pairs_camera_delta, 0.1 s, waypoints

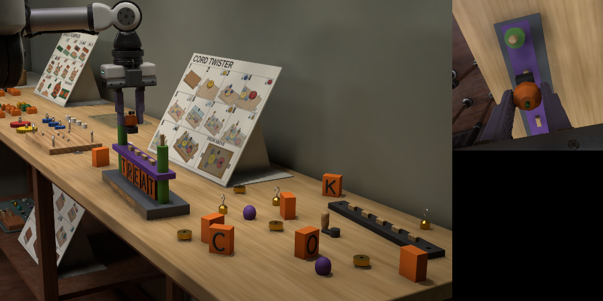R -211 -69 1475, 0 97 24, 90 -11 43, 32. Base. Camera 434, 0 -97 -23

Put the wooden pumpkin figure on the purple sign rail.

position x=+0 y=+25 z=+6 rotation rx=-0.4 ry=-1.1 rz=-0.1 grip=-32 | base forward=+0 left=+0 turn_left=+0.0
